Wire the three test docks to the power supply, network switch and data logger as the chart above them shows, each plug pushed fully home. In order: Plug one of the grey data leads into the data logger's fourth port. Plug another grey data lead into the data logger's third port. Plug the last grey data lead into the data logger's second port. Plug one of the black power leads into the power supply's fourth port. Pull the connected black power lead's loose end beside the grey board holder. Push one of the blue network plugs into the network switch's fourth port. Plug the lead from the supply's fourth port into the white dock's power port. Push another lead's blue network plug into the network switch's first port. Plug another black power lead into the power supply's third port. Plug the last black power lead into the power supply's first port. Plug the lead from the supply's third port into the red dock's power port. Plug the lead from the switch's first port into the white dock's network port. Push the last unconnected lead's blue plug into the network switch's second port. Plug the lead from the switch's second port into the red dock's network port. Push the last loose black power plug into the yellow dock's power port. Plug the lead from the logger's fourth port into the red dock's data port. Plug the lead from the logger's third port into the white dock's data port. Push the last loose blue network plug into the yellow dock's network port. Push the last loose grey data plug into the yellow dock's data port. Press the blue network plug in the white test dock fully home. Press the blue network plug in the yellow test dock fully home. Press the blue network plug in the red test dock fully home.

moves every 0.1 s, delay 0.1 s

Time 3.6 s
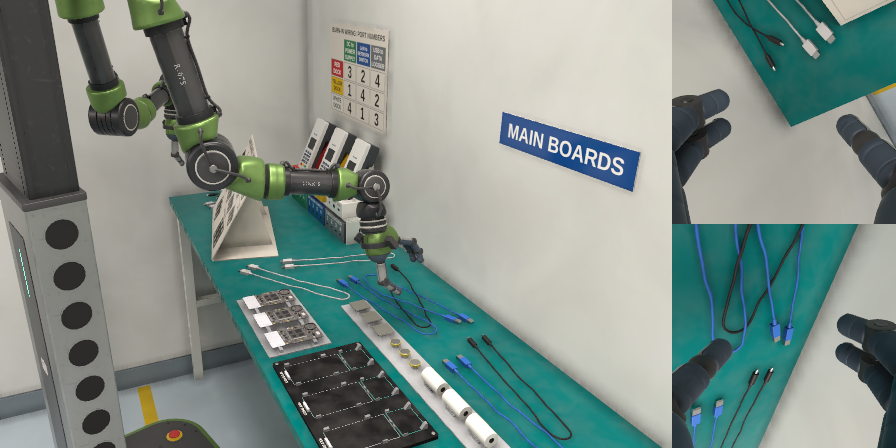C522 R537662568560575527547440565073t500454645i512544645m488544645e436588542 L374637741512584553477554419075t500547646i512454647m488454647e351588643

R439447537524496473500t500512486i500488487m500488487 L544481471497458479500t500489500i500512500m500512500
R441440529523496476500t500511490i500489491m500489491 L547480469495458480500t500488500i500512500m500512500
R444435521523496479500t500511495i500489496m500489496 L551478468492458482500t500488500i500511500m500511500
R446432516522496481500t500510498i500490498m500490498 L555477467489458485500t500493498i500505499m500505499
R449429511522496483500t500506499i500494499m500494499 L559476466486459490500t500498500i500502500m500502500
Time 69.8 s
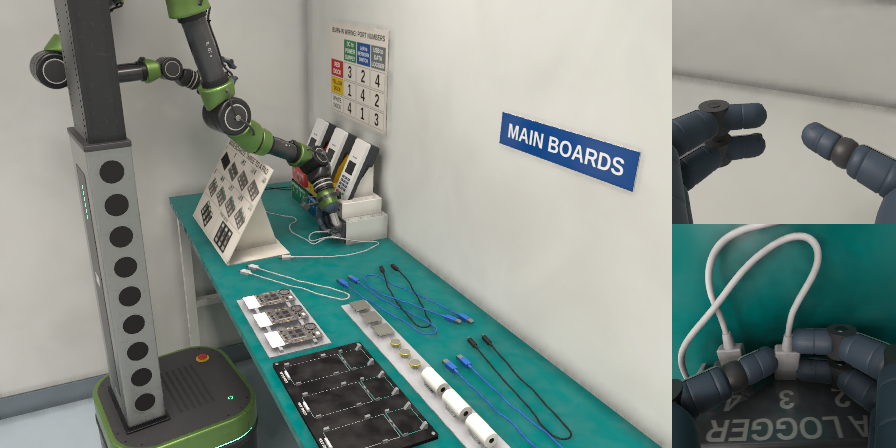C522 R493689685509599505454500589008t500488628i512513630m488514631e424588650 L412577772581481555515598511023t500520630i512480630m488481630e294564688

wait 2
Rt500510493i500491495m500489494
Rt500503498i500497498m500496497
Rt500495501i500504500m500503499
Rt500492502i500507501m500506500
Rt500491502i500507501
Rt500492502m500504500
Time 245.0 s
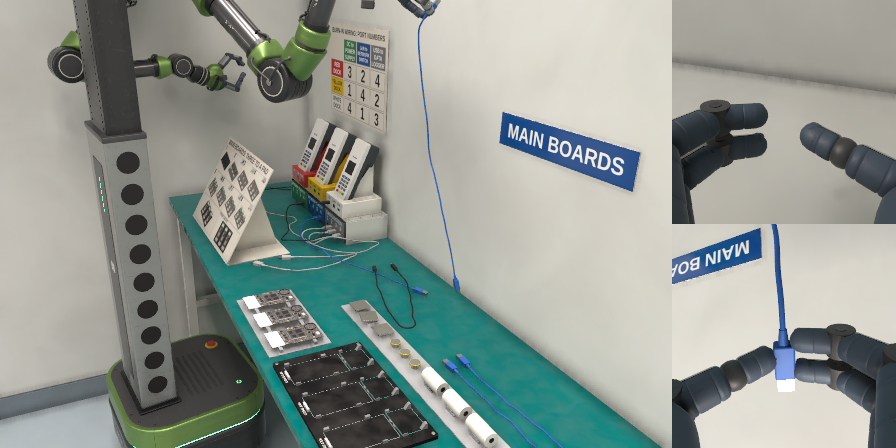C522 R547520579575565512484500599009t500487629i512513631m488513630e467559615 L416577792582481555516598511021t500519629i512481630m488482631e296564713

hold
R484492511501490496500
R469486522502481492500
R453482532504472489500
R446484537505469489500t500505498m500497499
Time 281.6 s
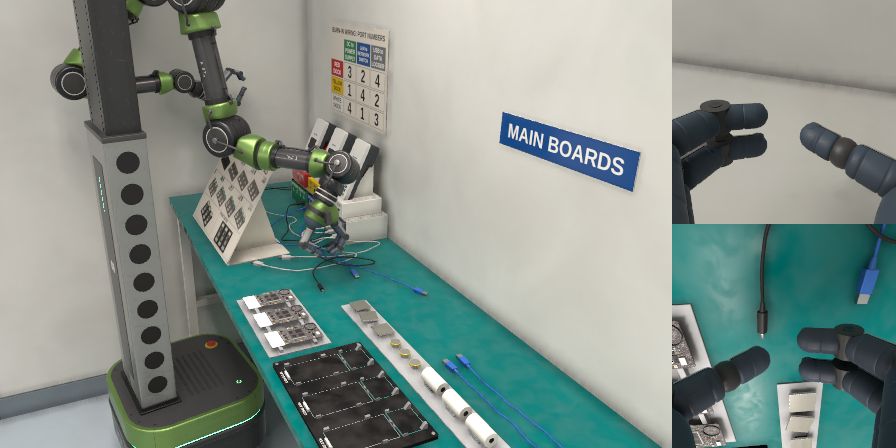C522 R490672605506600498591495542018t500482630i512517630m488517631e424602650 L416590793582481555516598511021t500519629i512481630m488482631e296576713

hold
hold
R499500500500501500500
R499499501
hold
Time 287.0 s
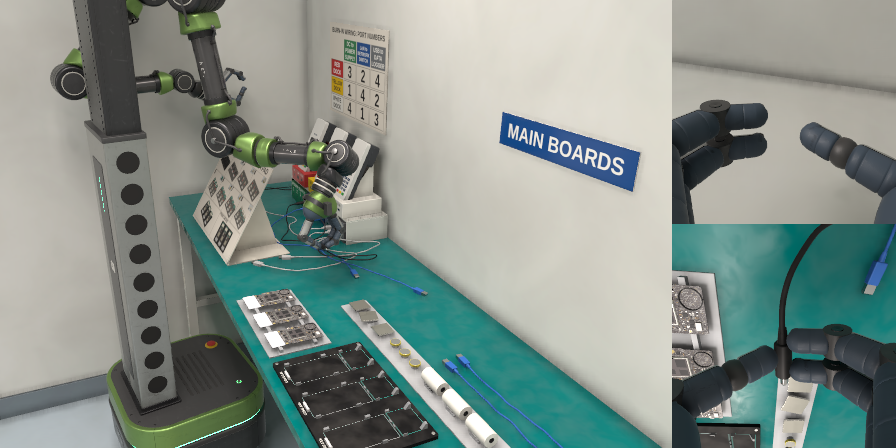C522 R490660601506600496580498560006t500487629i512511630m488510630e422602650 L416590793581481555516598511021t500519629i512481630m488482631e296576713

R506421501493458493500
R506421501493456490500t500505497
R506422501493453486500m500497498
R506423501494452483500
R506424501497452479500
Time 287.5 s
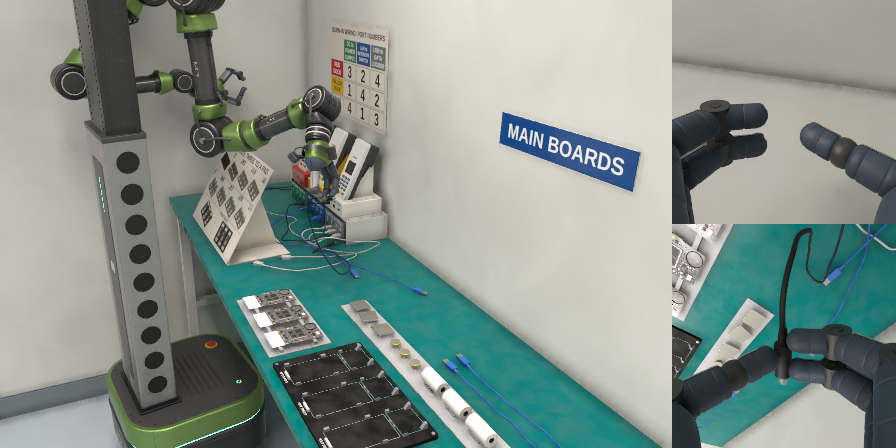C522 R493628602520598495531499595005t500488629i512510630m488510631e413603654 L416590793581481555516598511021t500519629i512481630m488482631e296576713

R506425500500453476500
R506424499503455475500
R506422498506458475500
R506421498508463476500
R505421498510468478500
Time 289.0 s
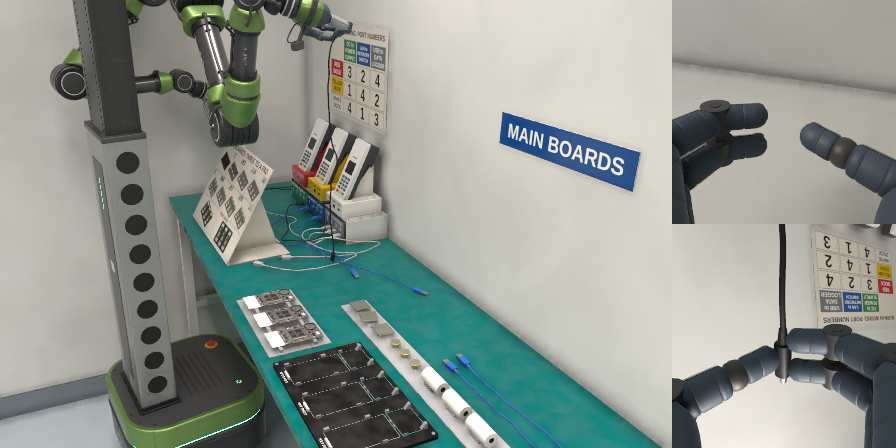C522 R498530604549543576416500554005t500488629i512510631m488510630e437583605 L416590792582481555516598511021t500519629i512481630m488482631e296576713

R485537540497488501500
R487555540493492503500
R490565539491494505500
R494567539489494505500
R501566541488493505500
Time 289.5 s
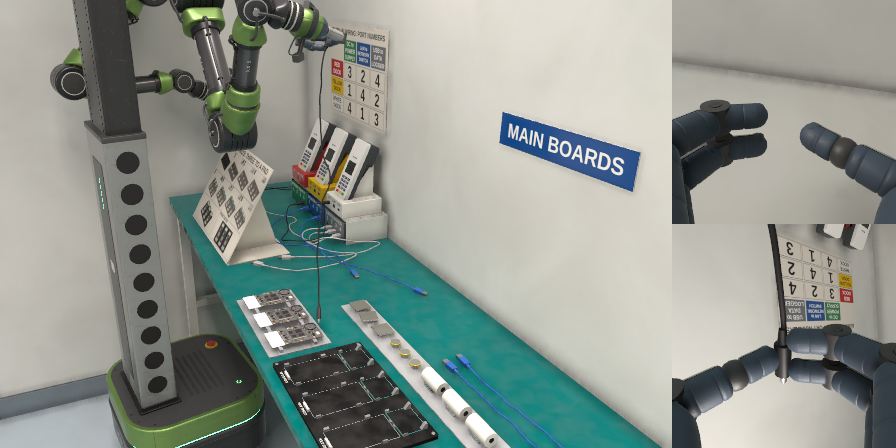C522 R492542618536545582408500540005t500488629i512510631m488510630e433592617 L416590793581481555516598511021t500519629i512481630m488482631e296576713

R508565542487493505500
R515562545486493505500
R519561546485493506500
R520559548484493505500
R519558549483495505500
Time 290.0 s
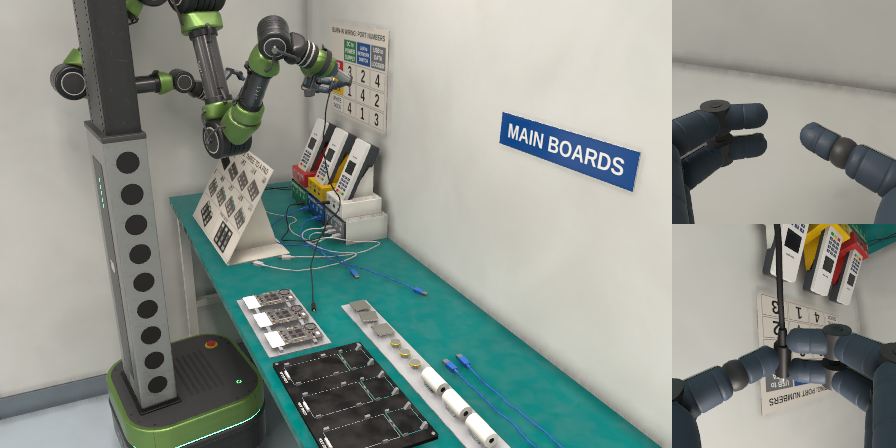C522 R496570636524562575405500531005t500488629i512510631m488510630e426601640 L416590793582481555516598511021t500519629i512481630m488482631e296576713

R514559549481497505500
R507559550480500506500
R496559550479505506500
R486558550478509507500
R477555549478514508500
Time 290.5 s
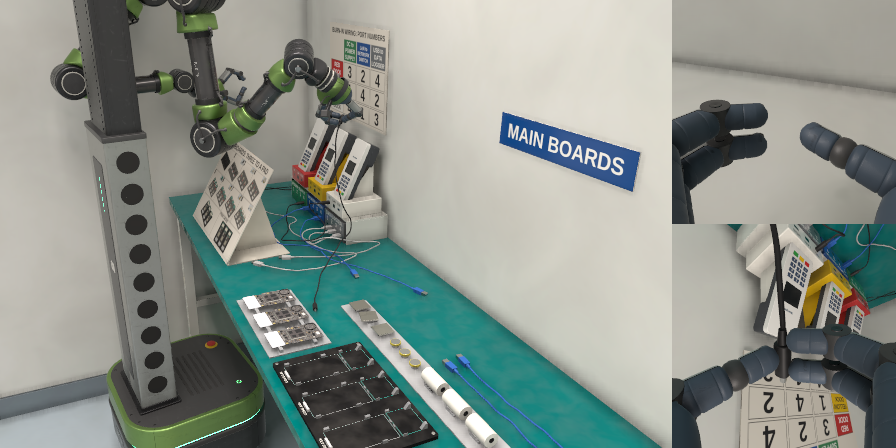C522 R501596656515581557404499527005t500488629i512510630m488510630e412603655 L416590793581481555515598511021t500519629i512481630m488482631e296576713

R472552548478516508500
R468550548479519509500
R466549549480520509500
R465549550482520509500
R465548551484520509500
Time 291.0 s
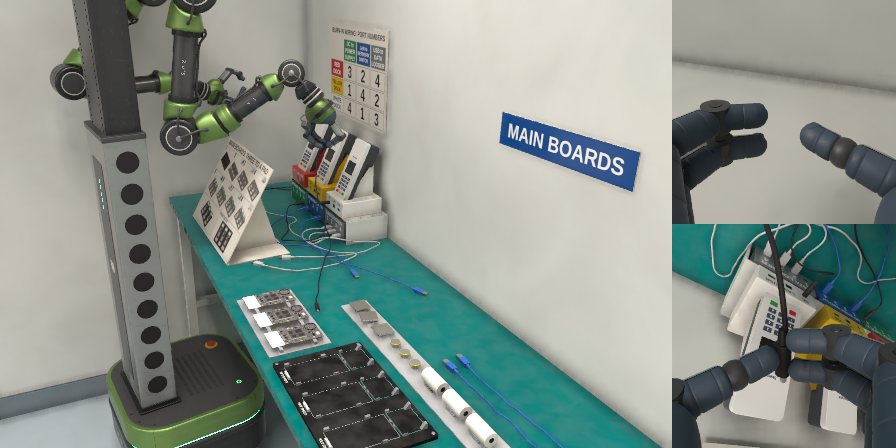C522 R489619676512596525413498549005t500488629i512510630m488510630e391602651 L415590793581481555516598511021t500519629i512481630m488482631e296576713

R466547553488518508500
R467545555491516507500
R468544557494512506500
R469543559497510505500
R471542561499508504500
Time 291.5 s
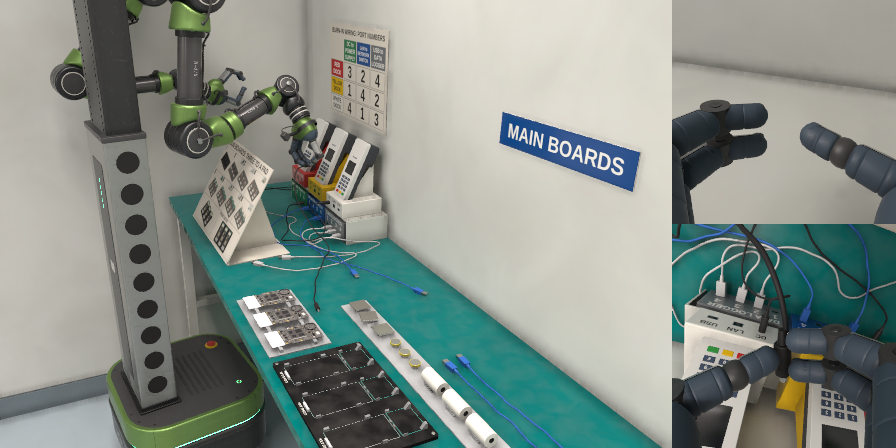C522 R476637695507600506426501568005t500488629i512510630m488510630e400602646 L416590793582481555516598511021t500519629i512481630m488482631e296576713

R474541563500507503500
R477539565501506503500
R479538567502505502500
R481537568502504502500
R481537568501504502500
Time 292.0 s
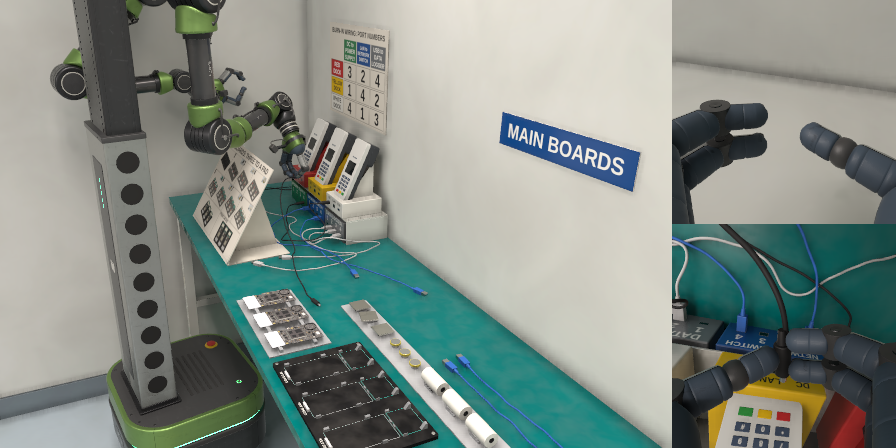C522 R464655721504600502434501575005t500488629i512510630m488510630e411603659 L416590793581481555516598511021t500519629i512481630m488482631e296576713

R481538567500506502500
R481542561499509502500
R482549547499511502500t500503500i500495497m500496498
R487552532499513502500
R498548519500512502500
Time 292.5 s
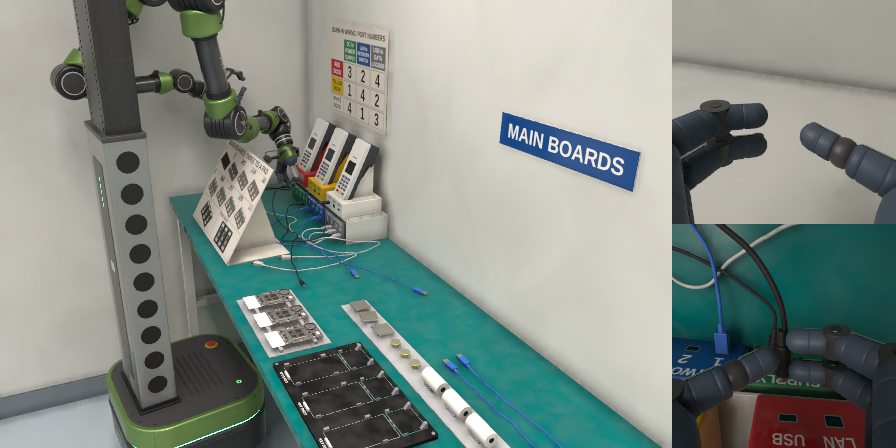C522 R455674750502600501443501582005t500488629i512510630m488510630e418599684 L416590793581481555516598511021t500519629i512481630m488482631e296576713

R507537513500510502500
R508522506
hold
R501502499
hold
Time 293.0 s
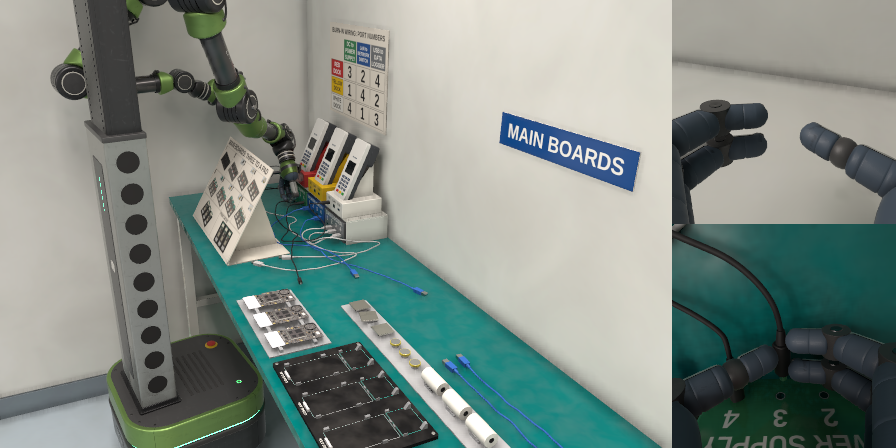C522 R455689756500600500453500588005t500487630i512510630m488510630e424592699 L416590793582481555516598511021t500519629i512481630m488482631e296576713

hold
hold
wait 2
R500500498
hold
R500499498
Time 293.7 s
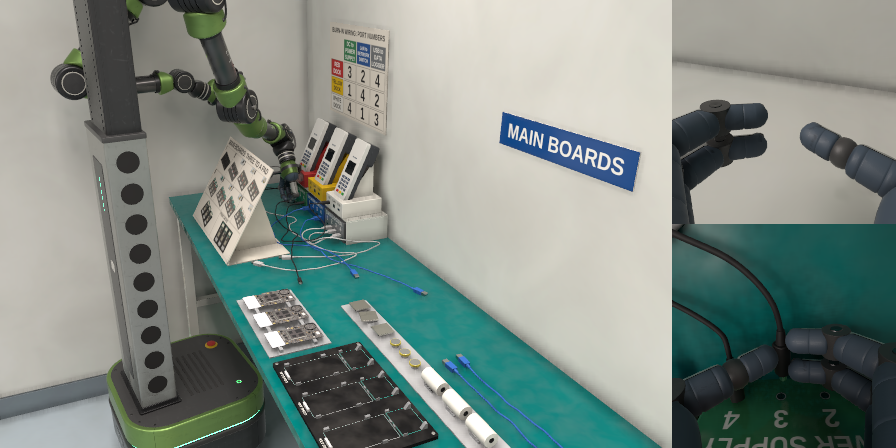C522 R455689756500600500453500588005t500487630i512510630m488510630e424592699 L416590793582481555516598511021t500519629i512481630m488482631e296576713

Rt500504497
R500499499
hold
hold
R503499500501501498500
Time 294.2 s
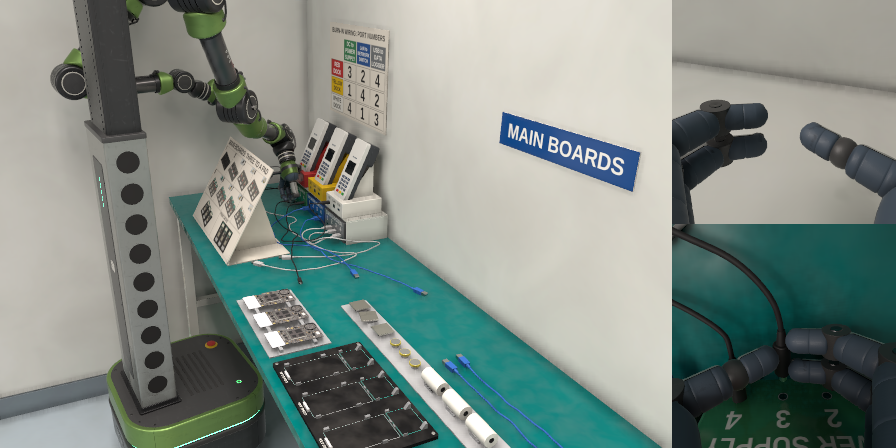C522 R456689755500600500453500588005t500488629i512510630m488510630e424592699 L416590793582481555516598511021t500519629i512481630m488482631e296576713

R507498502503502495500
R508498502503502495500
hold
hold
hold
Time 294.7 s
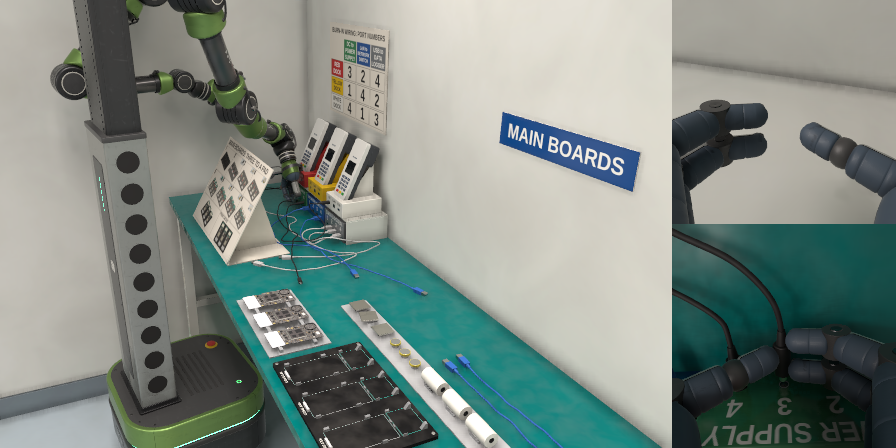C522 R458688756505600503455500589005t500488629i512510630m488510630e423592698 L416590793582481555516598511021t500519629i512481630m488482631e296576713

hold
R498500499501498496500
R497500498502496493500
hold
hold
hold
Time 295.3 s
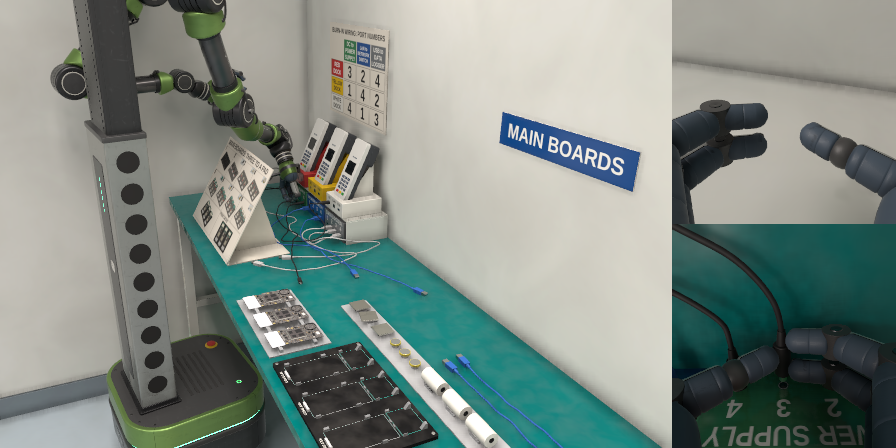C522 R457688756510599504452501588005t500488629i512510630m488510630e421594695 L416590793582481555516598511021t500519629i512481630m488482631e296576713

hold
hold
hold
hold
R500500499500501500500
R501500500500502500500
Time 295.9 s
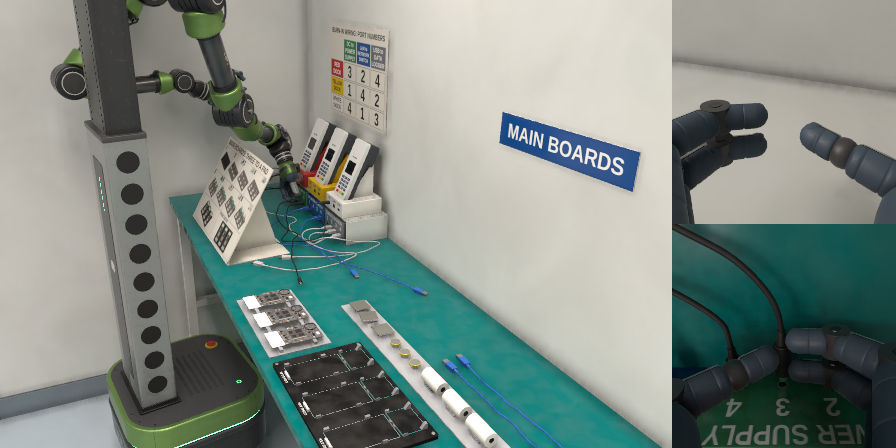C522 R458688756511599505452501588005t500488629i512510630m488510630e421594695 L416590793582481555516598511021t500519629i512481630m488482631e296576713

R503500501
R505500502
R505499502
R505499501
Rt500503499i500495496
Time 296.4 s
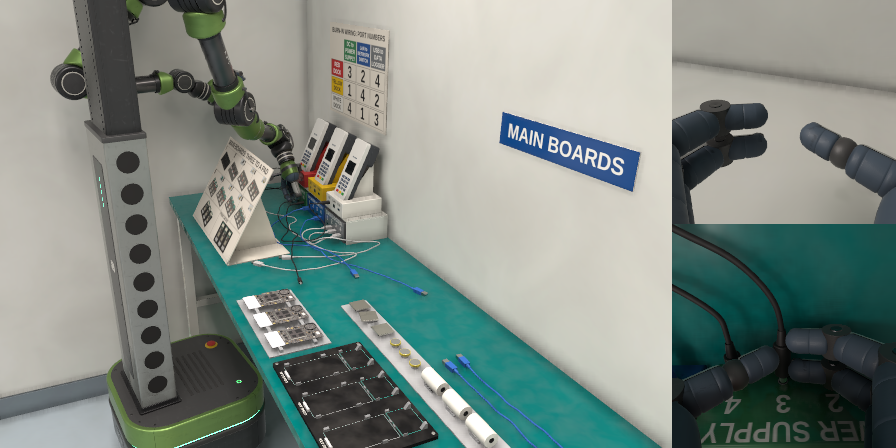C522 R459688757511599504453501588005t500488629i512510630m488510630e422593697 L416590793582481555516598511021t500519629i512481630m488482631e296576713

hold
hold
hold
R503499501
R505499502t500506497i500493495m500494496
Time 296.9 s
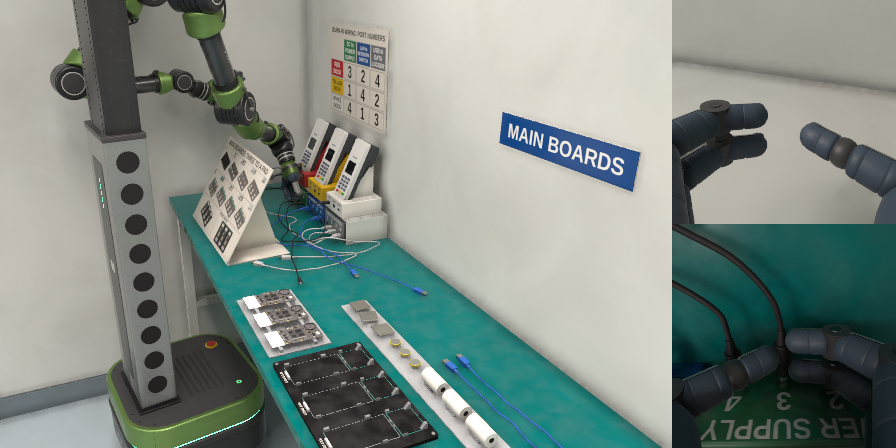C522 R459688757511599504453501588005t500488629i512510630m488510630e422593697 L415590793582481555516598511021t500519629i512481630m488482631e296576713

R507498502t500511494i500489493m500491494
R508498503t500512493m500490494
R509498503i500488493m500489494
R510498504i500488492m500489493
R511499504t500509495
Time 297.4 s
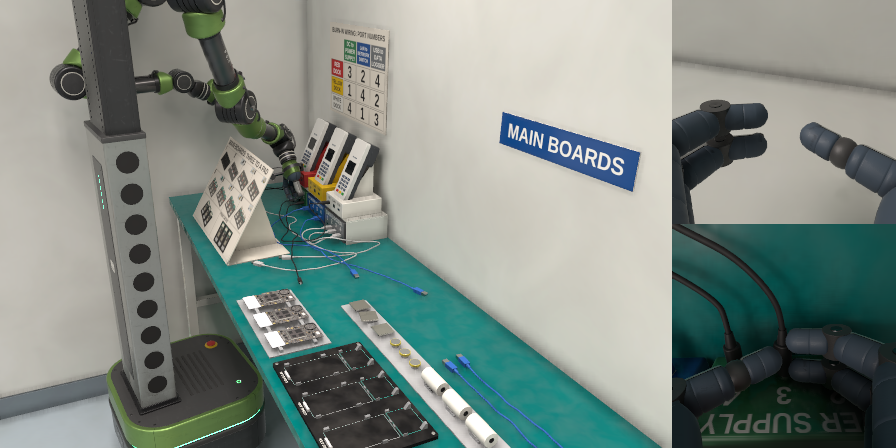C522 R461688757511599504453501588003t500490628i512510630m488510631e423592698 L415590793581481555516598511021t500519629i512481630m488482631e296576713

R510499504
Rt500510493i500489494m500489493
R509498504
hold
hold
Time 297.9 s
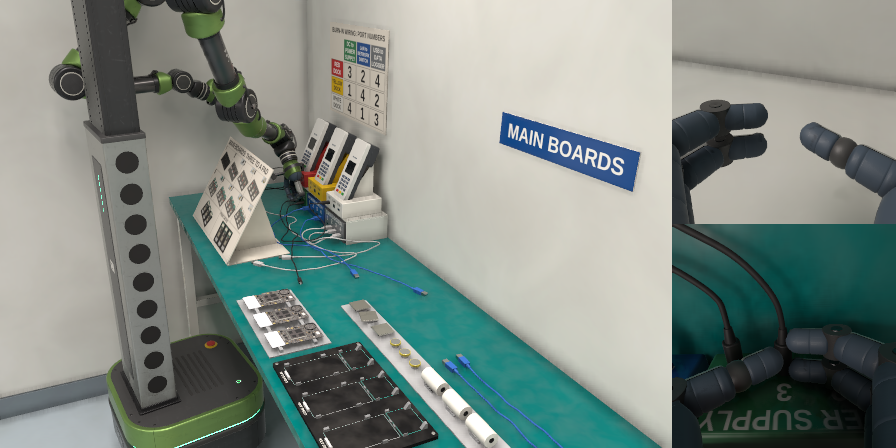C522 R461688758511599504453502588002t500491627i512510630m488510631e424591700 L415590793581481555516598511021t500519629i512481630m488482631e296576713

R509498504501501499500
R508499503
R503499501
R500500499
R499500498
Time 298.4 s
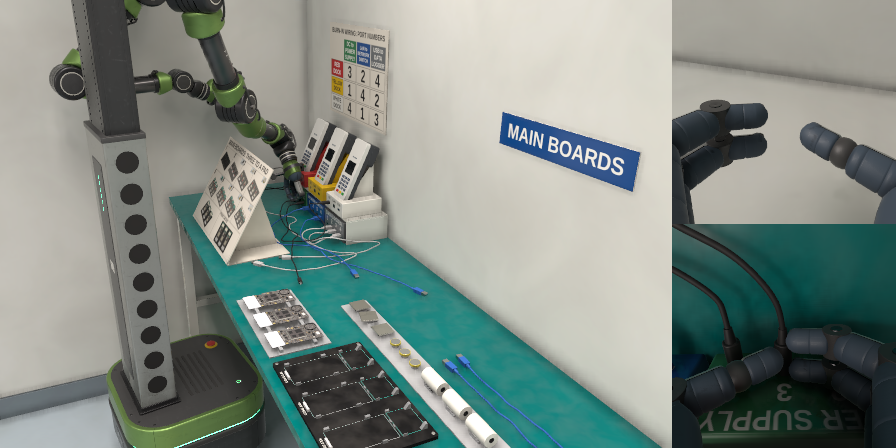C522 R461688758512599504453502588002t500491627i512510630m488510631e424592699 L415590793581481555516598511021t500519629i512481630m488482631e296576713

R498500498
hold
hold
hold
hold
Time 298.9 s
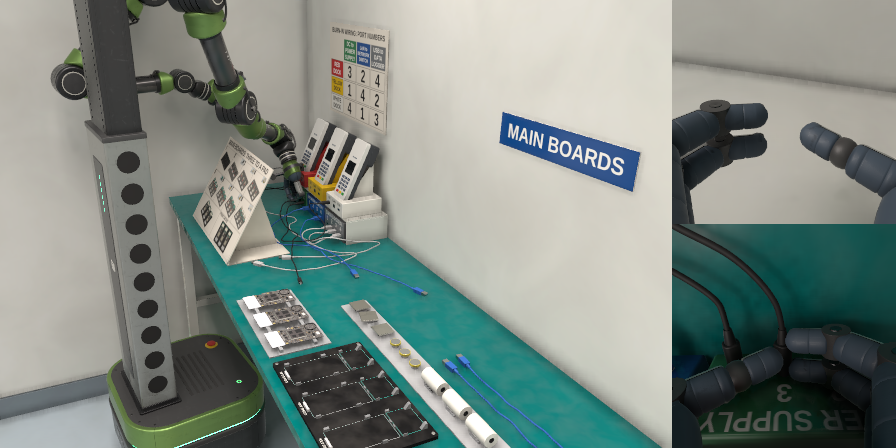C522 R461688758512599505453501588002t500491627i512510631m488510631e423593698 L416590793582481555516598511021t500519629i512481630m488482631e296576713

Rt500506496i500494496m500493496
Rt500501499i500499499m500499499
Rt500499500i500501500m500501500
Rt500497500i500503500m500503500
Rt500496501i500504500m500504500
Rt500493501i500507500m500508500
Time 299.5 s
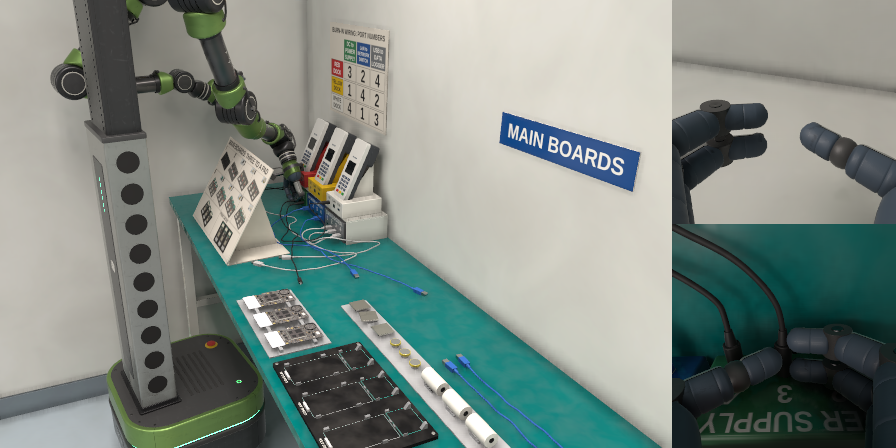C522 R461688757511599505454501589004t500490627i512511631m488511631e423592698 L416590793582481555516598511021t500519629i512481630m488482631e296576713

Rt500491502
Rt500494502
Rm500502500
hold
R498498499
R496494497
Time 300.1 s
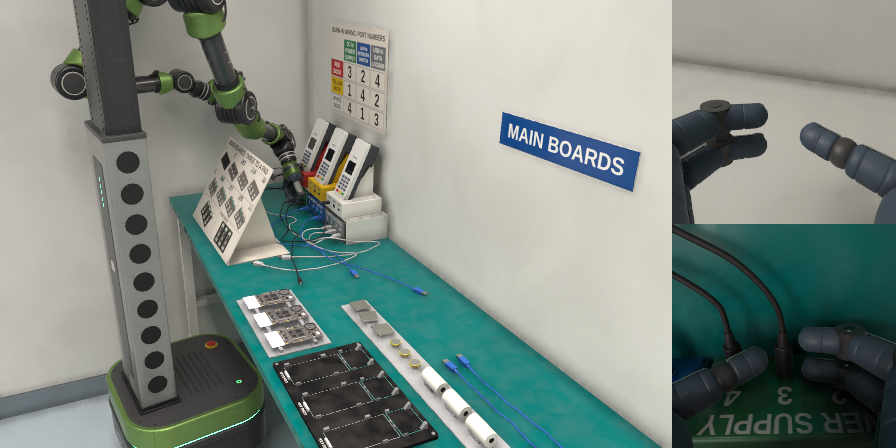C522 R461688757511599504454501589020t500481629i512518631m488519631e423592698 L416590793582481555516598511021t500519629i512481630m488482631e296576713

R491488495
R486481493
R484479493
R488484494
hold
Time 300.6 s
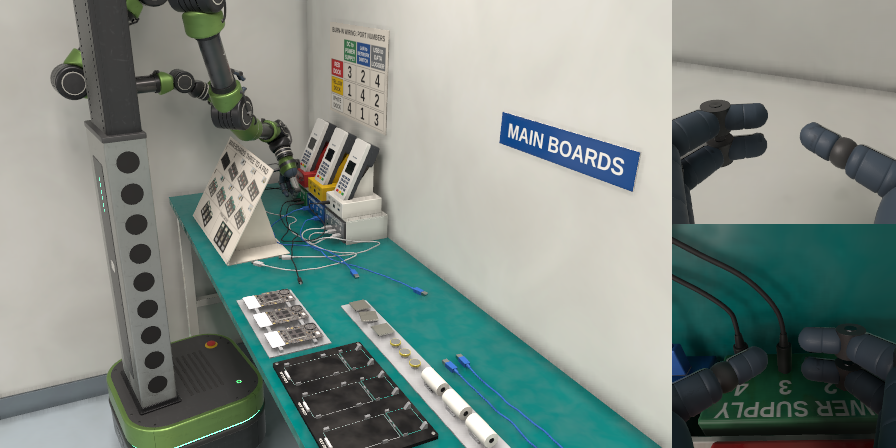C522 R457683756511599505454501589021t500480629i512518631m488519631e420596692 L416590793582481555516598511021t500519629i512481630m488482631e296576713

hold
hold
R502482496508507504500
R503463491517515508500
R505444482528523511500
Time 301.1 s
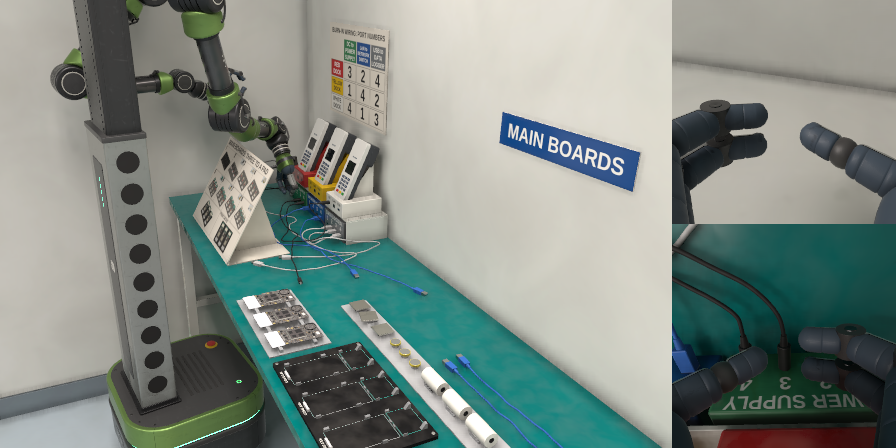C522 R456680755511599506455500589021t500480629i512518631m488519631e419597689 L416590793582481555516598511021t500519629i512481630m488482631e296576713

R506435475534528512500
R508430469539531510500
R509427465541532506500
R509428462543533501500
R508430460543534497500
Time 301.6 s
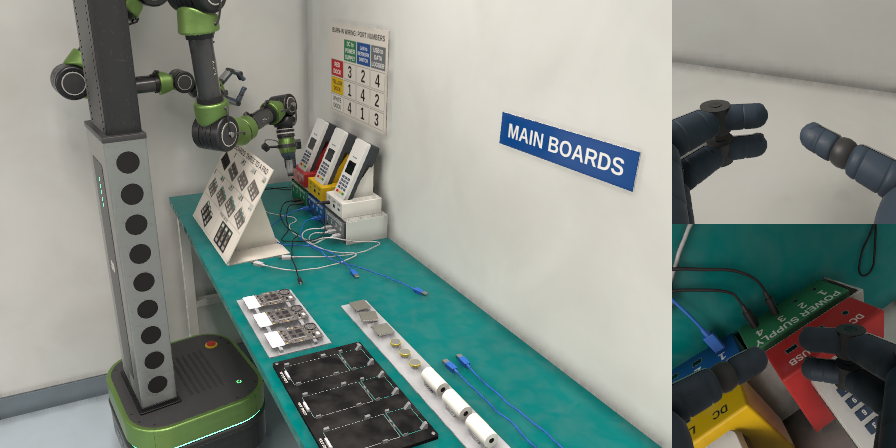C522 R459655747507587548493452588021t500480629i512518631m488519631e412603660 L416590793582481555516598511021t500519629i512481630m488482631e296576713

R508432459543534492500
R509434458543535488500
R510435456541535483500
R511437455539535479500
R512441454535533475500
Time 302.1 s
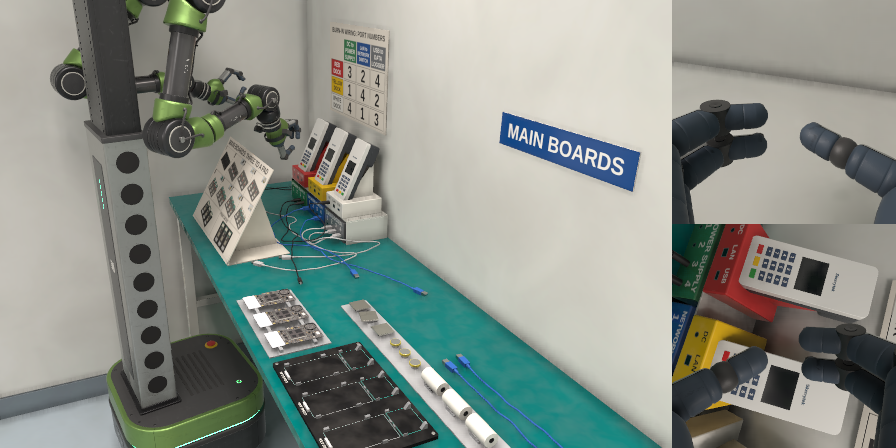C522 R463629732541549577518413546021t500480629i512518631m488519631e387597629 L416590793582481555516598511021t500519629i512481630m488482631e296576713

R513445454531531474500
R513448452526526475500
R515449449521522477500
R515456452514516483500
R513467459
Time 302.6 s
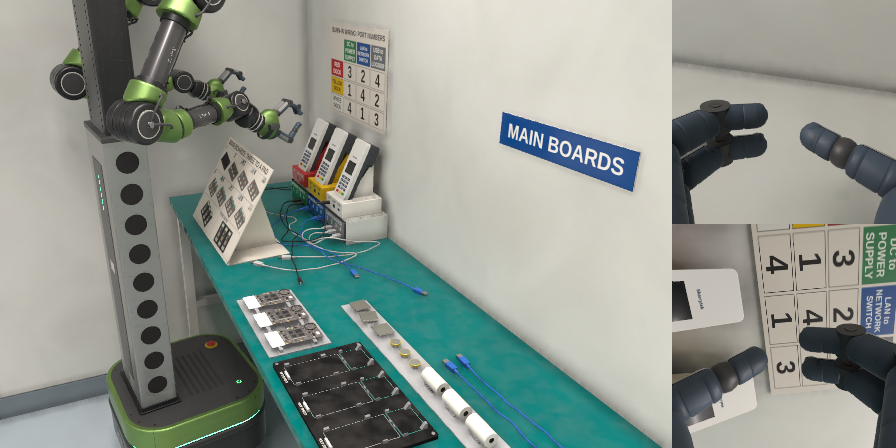C522 R471601710582492557493400496021t500480629i512518631m488519631e377582606 L415590793582481555516598511021t500519629i512481630m488482631e296576713

R511478466
R510483470
R508486478501501498500
hold
hold
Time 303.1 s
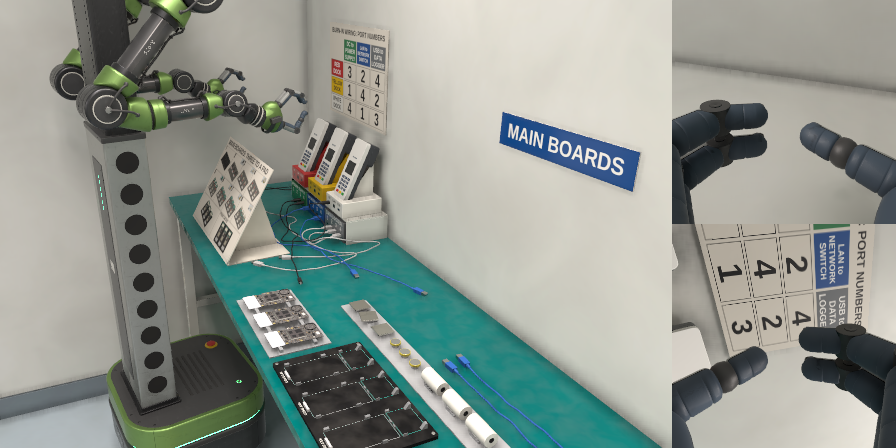C522 R475591695585482549484402491021t500480629i512518631m488519631e353576620 L415590793581481555516598511021t500519629i512481630m488482631e296576713

hold
hold
hold
hold
hold
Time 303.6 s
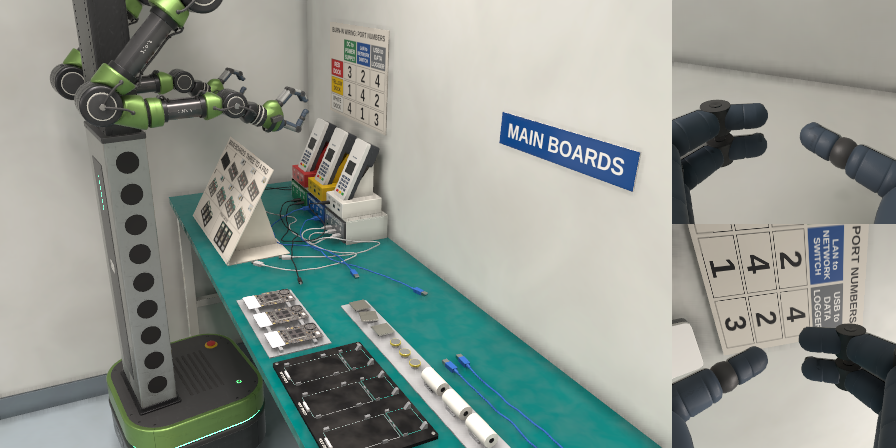C522 R476590694585481549483402490021t500480629i512518631m488519631e351575622 L415590793582481555516598511021t500519629i512481630m488482631e296576713

R500500502
hold
R501500502
hold
hold
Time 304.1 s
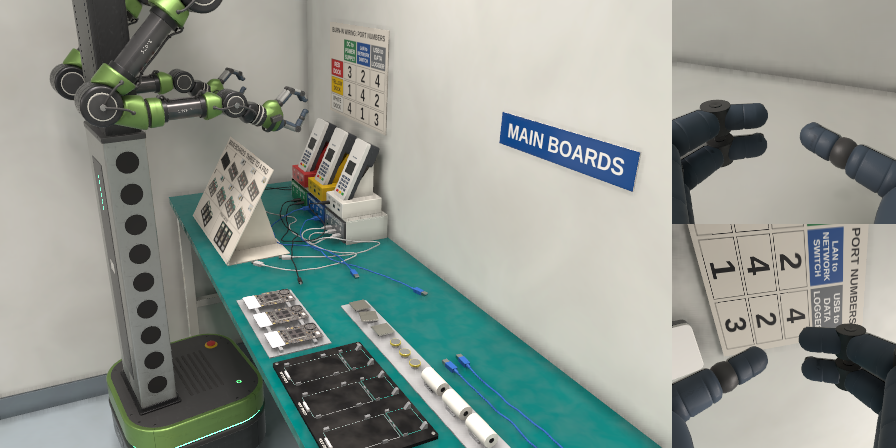C522 R476590694585481549483402490021t500480629i512518631m488519631e352575622 L415590793582481555516598511021t500519629i512481630m488482631e296576713

hold
hold
R500497500e498496502 L500497500e500496500
R500489500e498489502 L501489500e500489500
R501480500e498480502 L501480500e500481500
R501473500e499475501 L501472500e500475500
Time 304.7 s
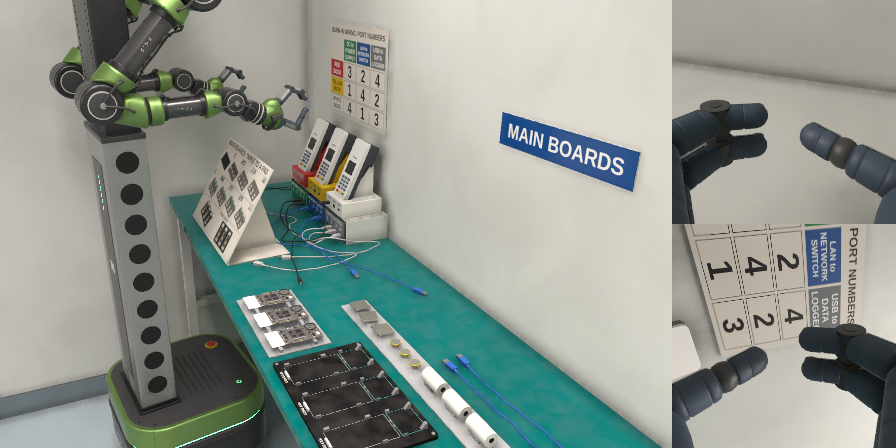C522 R476588694585480549483402490021t500480629i512518631m488519631e352574622 L415588793582481555516598511021t500519629i512481630m488482631e296575713

R501471500e500473501 L500471501e500473500
R500474501e500473500 L500474501e500473500
R500482501e500478500 L500482501e500478500
L501491500
R501497500
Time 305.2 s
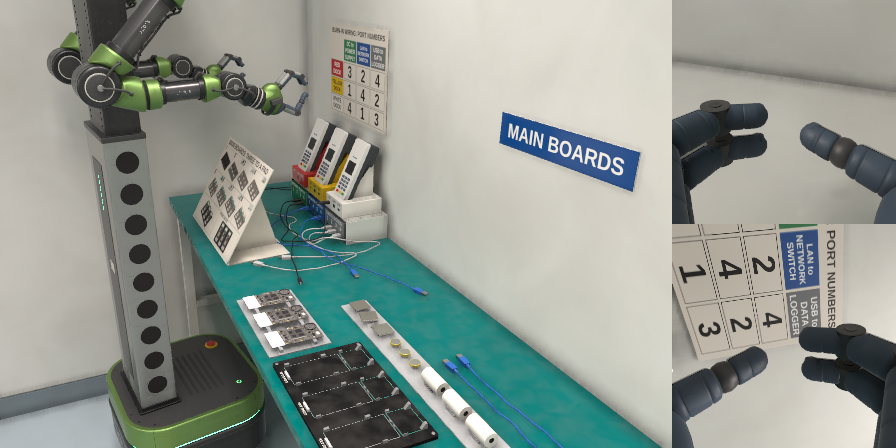C522 R476577694585481549483402490021t500480629i512518631m488519631e352564622 L415577793581481555516598511021t500519629i512481630m488482631e296564713

hold
hold
hold
hold
L507512490497508506500
L513524478493517513500
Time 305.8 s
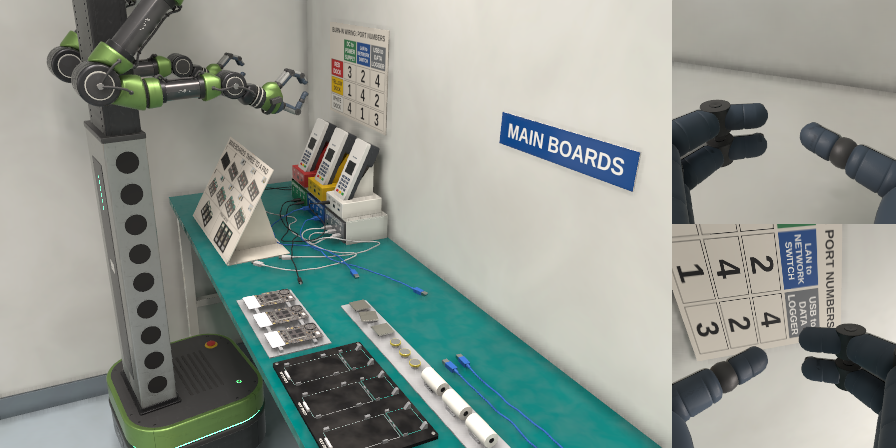C522 R476577694585481549483402490021t500480629i512518631m488519631e352563622 L415577793582481555516598511021t500519629i512481630m488482631e296563713

L518536464491525519500
L520540456491530522500
L519545455493533525500
L516548458494535527500
L511550464497536529500
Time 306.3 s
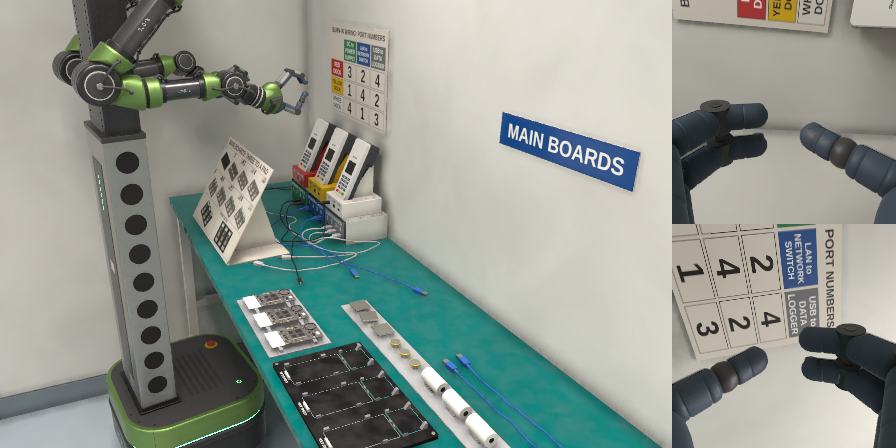C522 R476577694585481549483402490021t500480629i512518631m488519631e352563622 L421589781595504532496600500021t500519629i512481630m488482631e302567712

L506551470499536530500
L500552478503536531500
L495553485505536530500
L489554492509536530500
L483554497511535528500
